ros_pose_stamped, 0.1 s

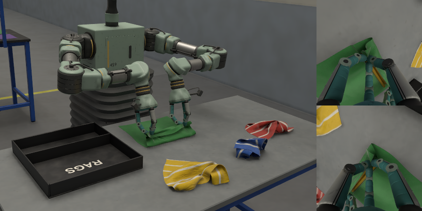R 488 -107 51, 38 -1 -93, -93 3 -38, 2, tips 0 -3 147, 8 8 147, -10 6 143. L 493 69 49, 37 -2 -93, 93 -3 37, 3, tips 0 1 146, 9 -9 146, -12 -7 142. Base. Camera 1557 -945 655, -73 59 -34, 62 78 4
right_pose: {position: {x: 0.4883, y: -0.1068, z: 0.0509}, orientation: {x: -0.682, y: 0.706, z: -0.135, w: 0.135}}
right_gripper: {position: 0.0017}
right_thumb: {thumb_x: 0.0000, thumb_y: -0.0033, thumb_z: 0.1466}
right_index: {index_x: 0.0080, index_y: 0.0076, index_z: 0.1468}
right_middle: {middle_x: -0.0104, middle_y: 0.0061, middle_z: 0.1426}
left_pose: {position: {x: 0.4930, y: 0.0689, z: 0.0494}, orientation: {x: 0.706, y: 0.683, z: 0.128, w: 0.137}}
left_gripper: {position: 0.0027}
left_thumb: {thumb_x: 0.0000, thumb_y: 0.0013, thumb_z: 0.1456}
left_index: {index_x: 0.0087, index_y: -0.0092, index_z: 0.1461}
left_middle: {middle_x: -0.0120, middle_y: -0.0074, middle_z: 0.1425}
base: {forward: 0.0000, left: 0.0000, turn_left: 0.000}

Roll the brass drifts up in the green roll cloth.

right_pose: {position: {x: 0.4874, y: -0.1068, z: 0.0506}, orientation: {x: -0.682, y: 0.706, z: -0.135, w: 0.135}}
right_gripper: {position: 0.0253}
right_thumb: {thumb_x: 0.0000, thumb_y: 0.0224, thumb_z: 0.1288}
right_index: {index_x: -0.0234, index_y: -0.0132, index_z: 0.1201}
right_middle: {middle_x: 0.0122, middle_y: -0.0067, middle_z: 0.1264}
left_pose: {position: {x: 0.4921, y: 0.0689, z: 0.0491}, orientation: {x: 0.706, y: 0.683, z: 0.128, w: 0.137}}
left_gripper: {position: 0.0215}
left_thumb: {thumb_x: 0.0000, thumb_y: -0.0223, thumb_z: 0.1282}
left_index: {index_x: -0.0204, index_y: 0.0120, index_z: 0.1219}
left_middle: {middle_x: 0.0093, middle_y: 0.0054, middle_z: 0.1272}
